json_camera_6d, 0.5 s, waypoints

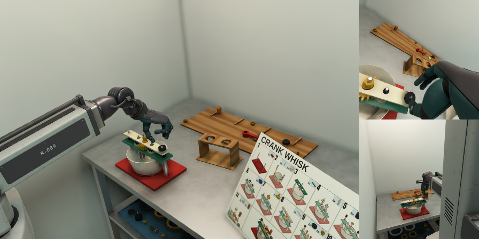R -75 64 1296, 12 87 47, 88 -31 36, 34, tips 14 23 121, 24 72 123, 6 72 123, -9 32 78, -18 32 70. Base. Camera 1701, -11 -88 -47
{"arm": {"position": [-0.075, 0.064, 1.296], "rotation": [-0.465, -0.372, 0.803, 0.878, -0.312, 0.364], "gripper": 0.034, "thumb": [0.014, 0.023, 0.121], "index": [0.024, 0.072, 0.123], "middle": [0.006, 0.072, 0.123], "ring": [-0.009, 0.032, 0.078], "little": [-0.018, 0.032, 0.070]}, "base": [0.000, 0.000, 0.000]}

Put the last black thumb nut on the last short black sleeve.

{"arm": {"position": [-0.073, 0.064, 1.295], "rotation": [-0.465, -0.372, 0.803, 0.878, -0.311, 0.364], "gripper": 0.034, "thumb": [0.015, 0.023, 0.121], "index": [0.024, 0.072, 0.123], "middle": [0.006, 0.072, 0.123], "ring": [-0.009, 0.031, 0.077], "little": [-0.018, 0.032, 0.070]}, "base": [0.058, -0.054, 0.000]}
